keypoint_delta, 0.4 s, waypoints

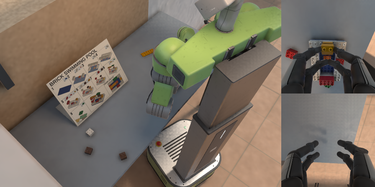R 483 1179 1235, 0 100 0, 57 0 82, 50, tips 19 -33 147, 18 33 147, -18 33 147, -18 -33 146. L 246 1179 1021, 0 100 0, 82 0 -57, 24, tips 19 18 146, 18 -23 146, -18 -5 142, -18 5 142. Base. Camera 1249, 0 82 57, 100 0 0

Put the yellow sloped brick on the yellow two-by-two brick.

R500500500500500500500500500t500499501i500499500m500500500r500500500 L500506500488500508513500491t500467481i500548471m500531477r500469477 B500500500
